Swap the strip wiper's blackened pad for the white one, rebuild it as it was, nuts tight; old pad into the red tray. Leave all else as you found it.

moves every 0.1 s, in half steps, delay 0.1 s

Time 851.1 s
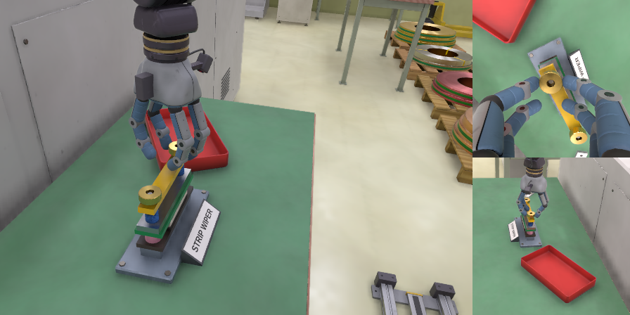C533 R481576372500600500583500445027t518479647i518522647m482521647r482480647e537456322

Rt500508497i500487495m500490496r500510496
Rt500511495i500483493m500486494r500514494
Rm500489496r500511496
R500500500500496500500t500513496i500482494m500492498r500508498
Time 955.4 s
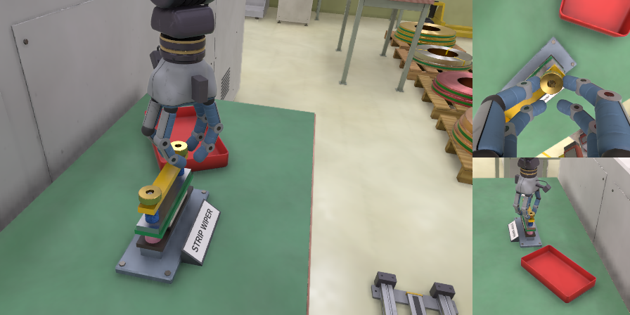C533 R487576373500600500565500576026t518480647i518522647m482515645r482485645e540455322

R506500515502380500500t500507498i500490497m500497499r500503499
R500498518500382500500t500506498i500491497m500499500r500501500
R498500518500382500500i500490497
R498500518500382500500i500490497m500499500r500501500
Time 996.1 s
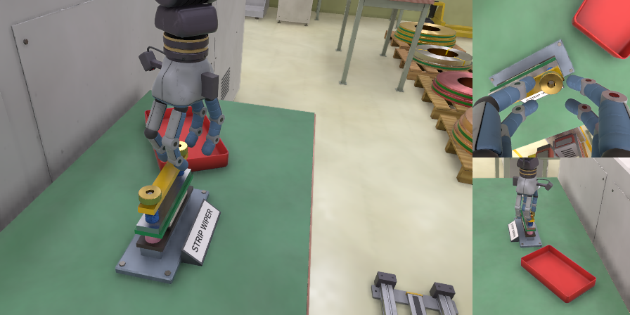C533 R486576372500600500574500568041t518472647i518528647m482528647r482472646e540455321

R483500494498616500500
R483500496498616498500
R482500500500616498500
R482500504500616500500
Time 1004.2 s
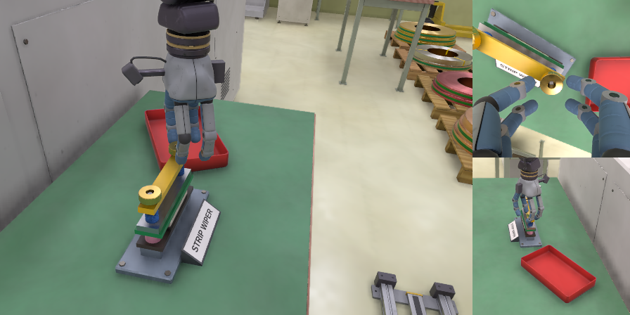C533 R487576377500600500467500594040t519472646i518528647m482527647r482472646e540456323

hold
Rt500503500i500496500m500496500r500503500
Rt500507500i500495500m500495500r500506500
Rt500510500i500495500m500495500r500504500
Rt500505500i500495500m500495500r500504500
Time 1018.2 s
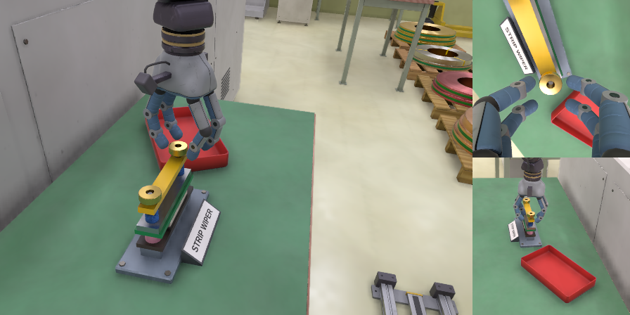C533 R486576379500600500418500558040t519472646i518528646m482528646r482472646e539457325

R507500489498590500500
R503500494500548500500
hold
hold
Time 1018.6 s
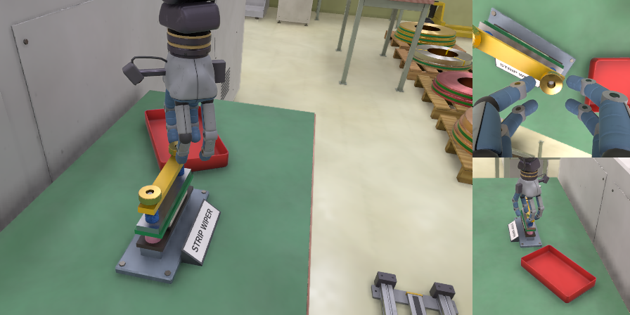C533 R488576377500600500466500594040t519472646i518528646m482528646r482472646e540456323

hold
Rt500503500i500497500m500497500r500503500
Rt500506500i500493500m500495500r500505500
Rt500504500i500494500
Rt500504500i500495500m500495500r500505500
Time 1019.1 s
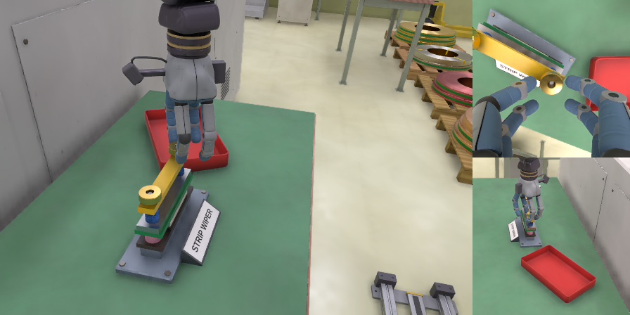C533 R488576377500600500466500594032t519476646i518524647m482525646r482475646e540456323

Rt500504500i500495500m500496500r500505500
Rt500504500i500499500m500496500
Rt500501499i500496499r500502499
Rt500505498i500491497m500493498r500507498
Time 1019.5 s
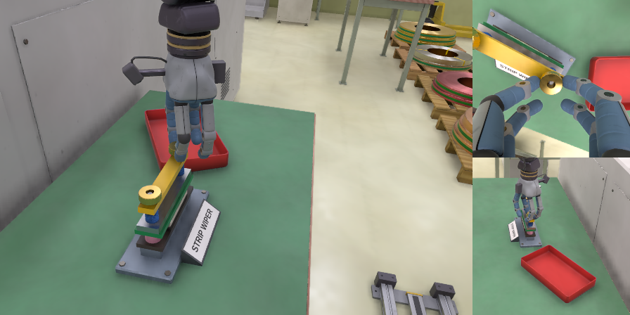C533 R488576377500600500466500594027t519479647i518522647m482520646r482480646e540456323

Rt500508497i500485495m500488496r500511496
Rt500509497i500484495m500488495r500512496
R500500500500494500500t500511497i500483495m500490497r500510497
R500500502500486500500i500483494m500494498r500506498
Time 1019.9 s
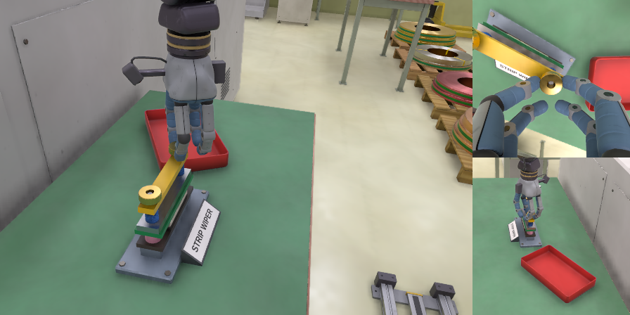C533 R487576377500600500466500594025t519480646i518521646m482509642r482491643e540456324

R498500504500468500500
R497500506500450500500i500482494
R493500509500426500500i500483494m500498499
R489500511500404500500i500484495m500499500r500501500
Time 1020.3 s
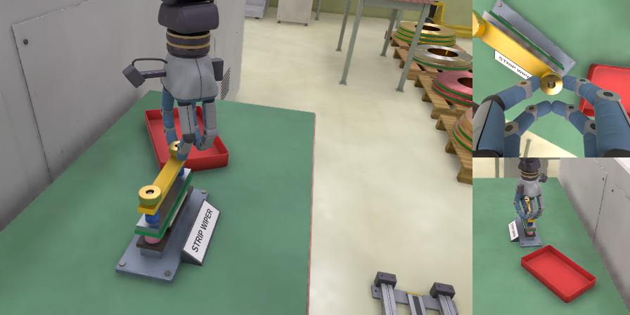C533 R487576378500600500443500582024t519480646i518520646m482507642r482493642e539456324

R487500510500388500500t499509497i500485495m500501500
R485498508502382500500i500486495r500499500
R485498506502382502500t499508497i500488496m500502500r500499500
R482500500502382500500t499507498i500488497m500502501r500498501
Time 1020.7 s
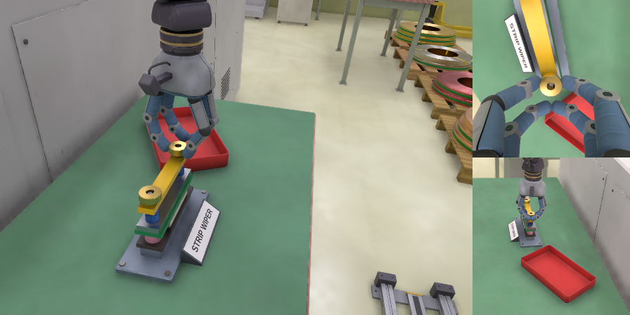C533 R484576380500600500402500519024t519480646i518520646m482508642r482493642e537458325

R482500500502382500500i501489497
R482500498502382500500t499508497i501488496m500500501
R485500492500382502500t499508497i501489496m500501500
R486500487500382502500
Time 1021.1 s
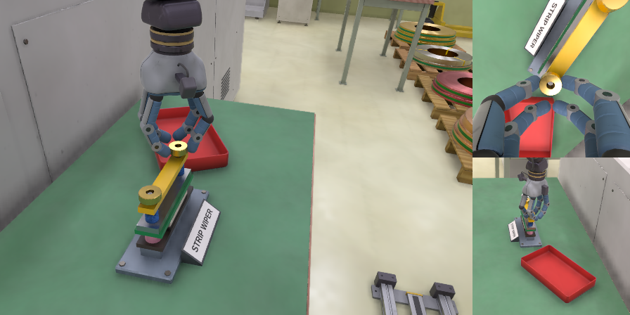C533 R481576379500600500419500441024t519480647i518520647m482509643r482491643e536458325

R490500483500382500500t499505498i501493498m500504501r500496501
R490498485502382500500t499507498i501491497m500501501r500498500
R494498483502382500500t499511497i501488496m500497499r500502499
R502500482500382502500t499508498i501491498m500499500r500501500
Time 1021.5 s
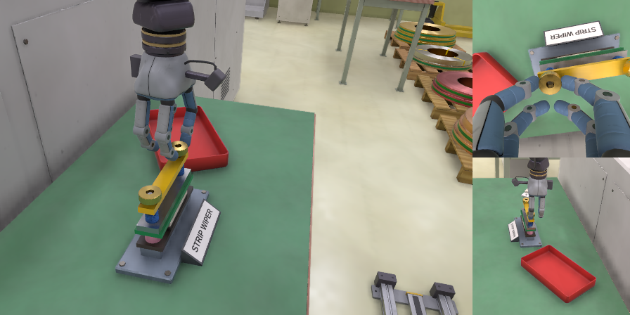C533 R479576377500600500478500402025t519479647i518520646m482511644r482489644e535458324

R504500483500394500500i501492498m500501501r500499501
R505500487500416500500t500506498i501494498m500504501r500496501
R501500490500444500500i501493498
R502500496500474500500i501493498
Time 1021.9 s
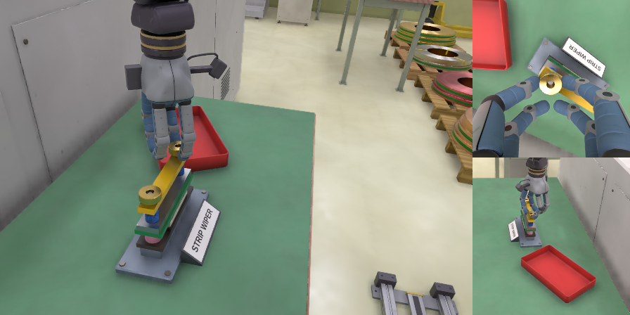C533 R479576374500600500548500412025t519479647i518520647m482511644r482489644e536457323

Rt499506498i501494498
Ri501493498
Rt499508497i501491497m500498499r500502499
R500500500500502500500t500504499i501495499m500499500r500501500
R498500500500508500500t501500500i500500501m500500501r500500501
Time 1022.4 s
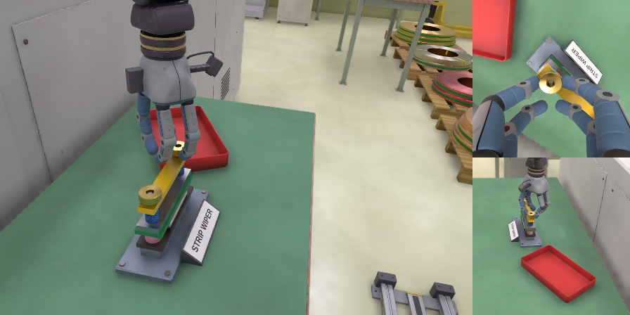C533 R480576373500600500558500418025t518479647i518520647m482512644r482487644e536457322

R498500502500520500500t501499500i500501500m500502500r500498500
R498500504500536500500t500499500m500502500r500498500
R497500508500560500500t500499500i500501500m500502500r500498500
R495500513500588500500t500499500i500502500m500502500r500498500
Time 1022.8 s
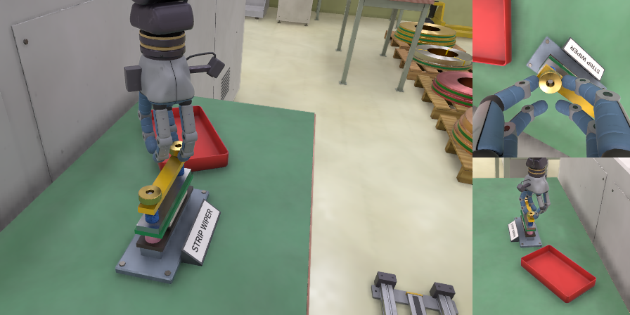C533 R479576374500600500546500411028t519477647i518521647m482513644r482487644e536457323

R498500516498606500500t500495500i500505500m500506501r500494501
R502500518498614500500t500494499i500506499m500511501r500489501
R506500517500616500500m500511502r500489502
R508502515500616500500t499499500i500503500m500509502r500491502
